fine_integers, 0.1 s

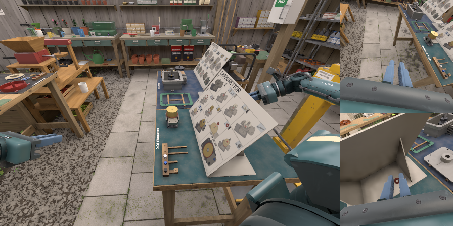R 418 -600 171, 61 57 -55, 68 -73 0, 14. L 531 127 193, 58 -58 -57, -71 -71 0, 12. Base. Camera 105 -42 512, 69 -39 -61, -49 -87 0
41773,-59978,17058,-23171,-9092,-12529,1418,53055,12707,19258,23188,-9581,12093,1217,0,0,0

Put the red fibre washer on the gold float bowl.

43666,-61849,21919,-23052,-8739,-13079,1149,53059,12707,19245,23188,-9581,12089,1217,4,15,-1
